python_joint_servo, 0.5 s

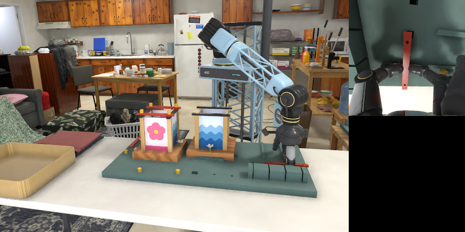R joints -22 78 52 74 -60 61 -128, 565 607 28, -6 -3 -100, -86 -50 7, 10, tips 0 -20 157, 30 121 160, 0 13 159, -30 121 160. Torso joints 607. Base. Camera 1642 988 542, -71 -64 -27, -66 75 -3
arm.servo_j([-0.390, 1.353, 0.901, 1.287, -1.046, 1.063, -2.234])
arm.gripper.move(0.010)
arm.move_thumb(0.000, -0.020, 0.157)
arm.move_index(0.030, 0.121, 0.160)
arm.move_middle(0.000, 0.013, 0.159)
arm.move_ring(-0.030, 0.121, 0.160)
torso.move(0.607)
base.move(0.000, 0.000, 0.000)

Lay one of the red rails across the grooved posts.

arm.servo_j([-0.380, 1.333, 0.920, 1.297, -1.041, 1.084, -2.232])
arm.gripper.move(0.000)
arm.move_thumb(0.000, -0.016, 0.156)
arm.move_index(0.030, 0.110, 0.168)
arm.move_middle(0.000, 0.007, 0.158)
arm.move_ring(-0.030, 0.110, 0.168)
torso.move(0.608)
